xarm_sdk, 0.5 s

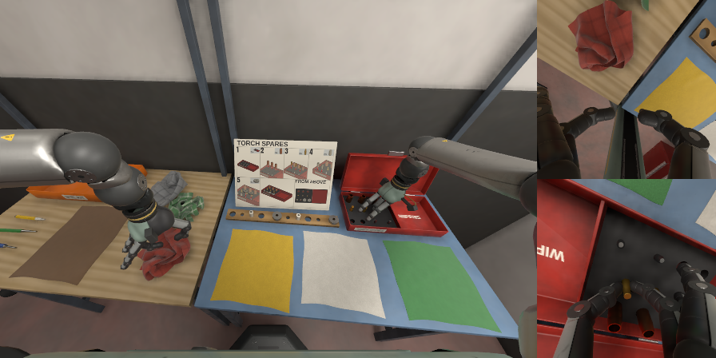R 581 -468 43, -2 7 -100, -36 93 8, 8, tips 0 -14 145, 23 78 145, 0 12 147, -23 78 145. L 362 274 194, 0 1 -100, 44 -90 -1, 28, tips 0 24 129, 23 -102 129, 0 -22 131, -23 -103 129. Base. Head 0 45. Camera 136 -1 671, 70 0 -71, 0 -100 0
right.set_servo_cartesian([580.6, -467.7, 42.8, 175.7, 0.4, -158.7])
right.set_gripper_position(52)
right.move_thumb(0.0, -13.7, 145.0)
right.move_index(23.0, 77.9, 145.3)
right.move_middle(0.0, 11.8, 146.9)
right.move_ring(-23.0, 78.4, 144.8)
left.set_servo_cartesian([361.5, 273.7, 193.8, -179.5, -0.1, 26.2])
left.set_gripper_position(190)
left.move_thumb(0.0, 24.0, 128.7)
left.move_index(23.0, -102.3, 129.4)
left.move_middle(0.0, -21.9, 131.0)
left.move_ring(-23.0, -102.7, 129.0)
base.move(0.0, 0.0, 0.0)
head.move(0.0, 45.0)

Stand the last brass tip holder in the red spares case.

right.set_servo_cartesian([580.8, -467.1, 42.7, 175.7, 0.4, -158.7])
right.set_gripper_position(68)
right.move_thumb(0.0, -14.7, 145.0)
right.move_index(23.0, 78.4, 145.2)
right.move_middle(0.0, 13.0, 147.0)
right.move_ring(-23.0, 78.5, 144.7)
left.set_servo_cartesian([361.7, 273.7, 193.8, -179.5, -0.1, 26.2])
left.move_thumb(0.0, 24.6, 129.5)
left.move_index(23.0, -102.2, 129.5)
left.move_middle(0.0, -21.8, 131.0)
left.move_ring(-23.0, -103.0, 129.4)
